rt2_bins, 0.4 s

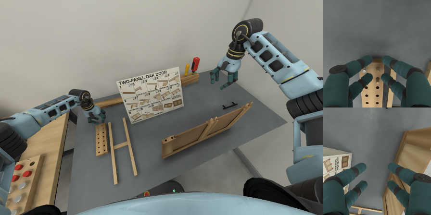R 534 -345 320, 0 0 -100, -86 -51 0, 36, tips 18 -26 132, 19 26 131, -19 26 131, -19 -26 131. L 551 357 61, 0 0 -100, 28 -96 0, 15, tips 18 16 131, 19 -15 131, -19 -16 131, -19 15 131. Base. Camera 130 -8 665, 62 -7 -78, -10 -99 0

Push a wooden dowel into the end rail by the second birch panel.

0 128 128 128 128 128 128 173 128 128 128 128 128 128 128 128 128 128 128 128 129 126 109 128 128 128 220 128 128 128 128 128 128 128 128 128 128 128 128 128 128 128
